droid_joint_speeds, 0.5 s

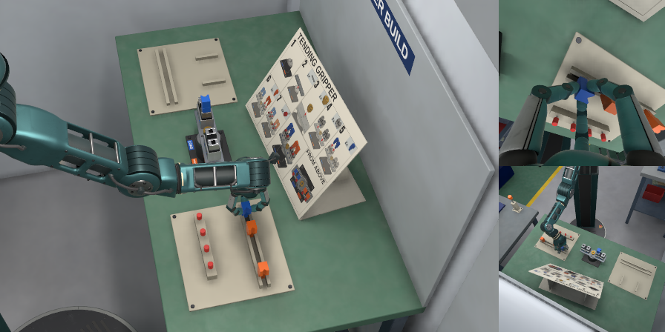R joints 26 40 42 40 -84 84, 558 -158 55, 0 0 -100, -44 -90 0, 18, tips 0 -14 151, 16 9 152, -18 10 152. Torso joints 820. Base. Camera -92 -925 1548, 39 46 -80, 78 -63 2

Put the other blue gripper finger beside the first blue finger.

[-0.03, -0.14, 0.54, 0.00, -0.23, 0.23, 0.98, 0.000, 0.000, 0.000, 0.000, 0.000, 0.000, 0.000, 0.000, 0.000, 0.000, 0.000, 0.000, 0.000]
